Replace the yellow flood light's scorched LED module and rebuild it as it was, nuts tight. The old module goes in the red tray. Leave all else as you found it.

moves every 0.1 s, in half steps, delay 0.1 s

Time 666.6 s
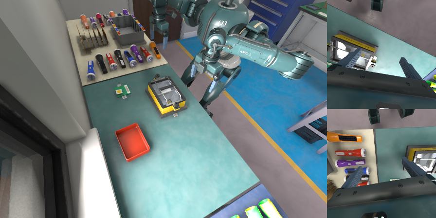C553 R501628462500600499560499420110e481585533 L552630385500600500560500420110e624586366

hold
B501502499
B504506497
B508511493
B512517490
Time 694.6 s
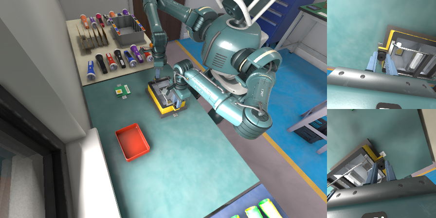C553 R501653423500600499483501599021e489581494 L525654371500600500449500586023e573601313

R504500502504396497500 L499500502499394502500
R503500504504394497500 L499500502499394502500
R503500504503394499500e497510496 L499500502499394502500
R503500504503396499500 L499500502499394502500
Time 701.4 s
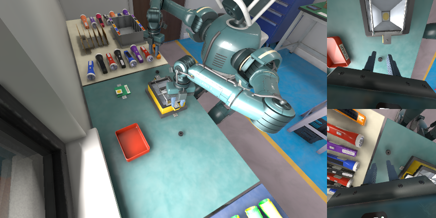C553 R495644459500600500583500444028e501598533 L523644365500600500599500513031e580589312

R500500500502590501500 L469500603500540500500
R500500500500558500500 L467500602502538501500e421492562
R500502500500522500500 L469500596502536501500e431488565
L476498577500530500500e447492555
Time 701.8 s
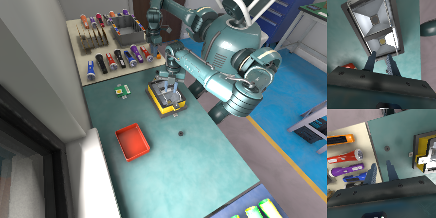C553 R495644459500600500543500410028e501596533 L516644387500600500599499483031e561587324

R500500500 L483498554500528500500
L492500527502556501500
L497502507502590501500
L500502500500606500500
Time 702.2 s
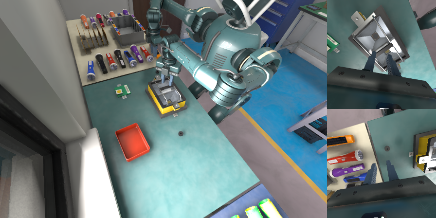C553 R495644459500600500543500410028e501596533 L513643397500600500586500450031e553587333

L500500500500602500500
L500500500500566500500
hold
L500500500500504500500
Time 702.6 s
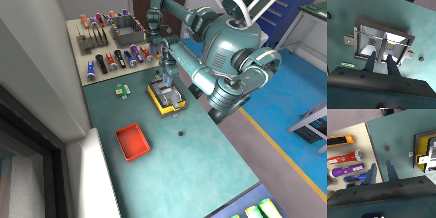C553 R495644459500600500543500410028e501596533 L513644397500600500544500410031e552591332

Le501490503
hold
hold
hold
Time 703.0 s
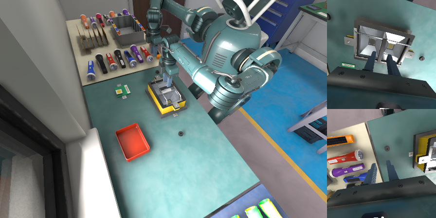C553 R495644459500600500543500410028e501596533 L513643397500600500543500410031e552590333

L502520501
L504538502
L504542500
L501532498
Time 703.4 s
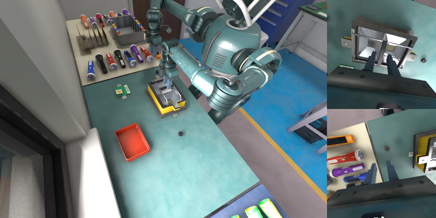C553 R495644459500600500543500410028e501596533 L513649397500600500543500410031e552592332

L500518500500502500500
L500506500
hold
L500500500500500500469
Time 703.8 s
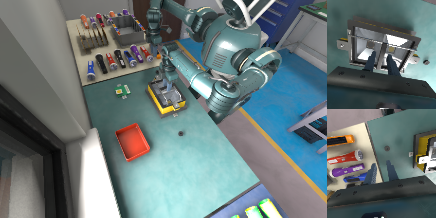C553 R495644459500600500543500410028e501596533 L513652397500600500543500410031e551594332

hold
hold
hold
hold
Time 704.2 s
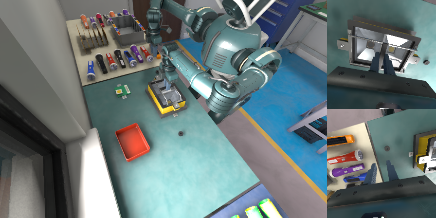C553 R495644459500600500543500410028e501596533 L513652397500600500543500410012e551594332

hold
L500496500
L500480496
L500462487
R500500500 L496462452
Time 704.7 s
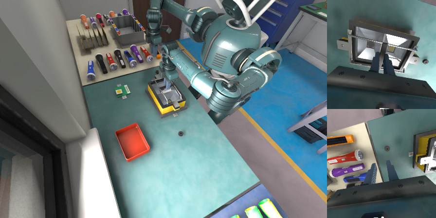C553 R495644459500600500543500410028e501596533 L513649397500600500542500409012e552593332

L493474417
L490486396
L491496389
L491502389e554506457
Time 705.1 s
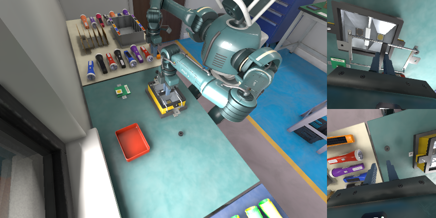C553 R495644459500600500543500410028e501597533 L512644379500600501543501409012e560593323

L491502389e550504464
L491502389e549508468
L493506390e544510472
L492516392498500499500
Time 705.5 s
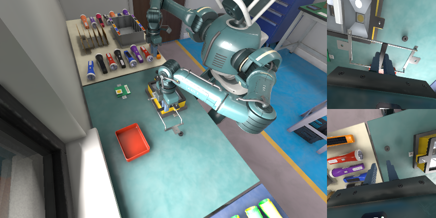C553 R495644459500600500543500410028e501597533 L510645355500600501543501409012e572595315

L492532401
L493560421
L496584443
L497590470
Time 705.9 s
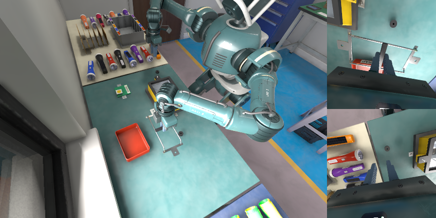C553 R495644459500600500543500410028e501596533 L508655335501600500542500409012e579599311

L499582488
L501560498e497518501
L500536500
L499512502
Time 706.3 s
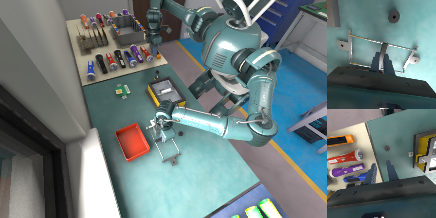C553 R495644459500600500543500410028e501596533 L508671333501600500543500409012e579607310

hold
hold
L502502501
L500500500498500499519
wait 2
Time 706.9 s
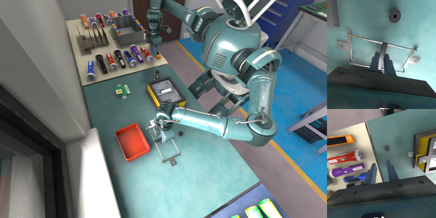C553 R495644459500600500543500410028e501596533 L508671333500600500543500410019e579607310

hold
L499494502
L499476502
L501452503
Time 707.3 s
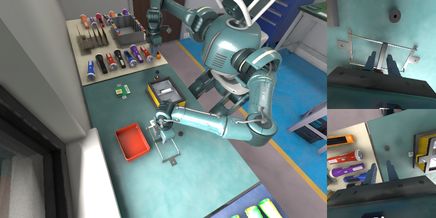C553 R495644459500600500543500410028e501596533 L508670333500600499543499410031e579607310

L503426508500502500500
L506412520500508500497
L515426552501520498500
L521452581501532498500e487472509
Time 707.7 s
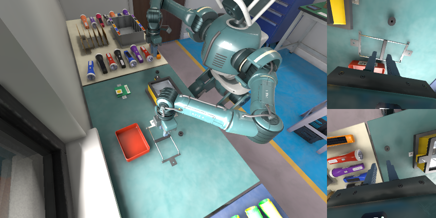C553 R495644459500600500543500410028e501596533 L509654336500600499539499408028e579601310

L525476596500536500500
L528490600500538500500
L528500600501538498500
L525502601503540499500
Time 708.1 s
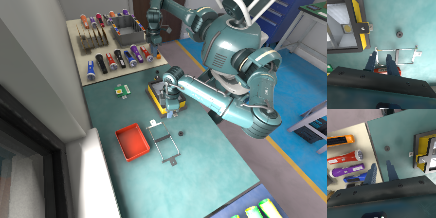C553 R495644459500600500543500410028e501597533 L515649357500600499512499401028e576597312

L527500602503540499500
L528500600500538500500e454490531
L526500599500538500500e448488539
L526500599500538500500e446490543
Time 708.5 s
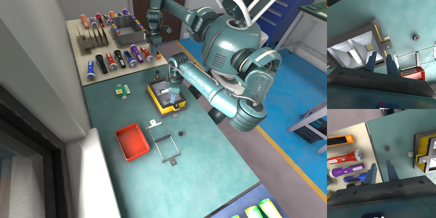C553 R495644459500600500543500410028e501597533 L520650378500600499483499401028e567596317

L526500599501538498500e444494548
L525502596501538498500e445498551
L521506577502530501500e458496546
L514506553502526501500e471500533
